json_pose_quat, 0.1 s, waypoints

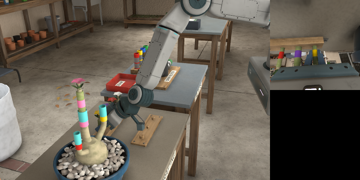R 740 194 51, 73 -11 -67, 14 99 -1, 16. Base. Camera 436 1054 620, 17 -89 -42, -98 -17 -4
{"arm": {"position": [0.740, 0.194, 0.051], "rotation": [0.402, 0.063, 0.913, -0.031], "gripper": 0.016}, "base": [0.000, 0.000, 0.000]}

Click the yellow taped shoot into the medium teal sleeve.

{"arm": {"position": [0.740, 0.194, 0.066], "rotation": [0.401, 0.063, 0.914, -0.028], "gripper": 0.000}}
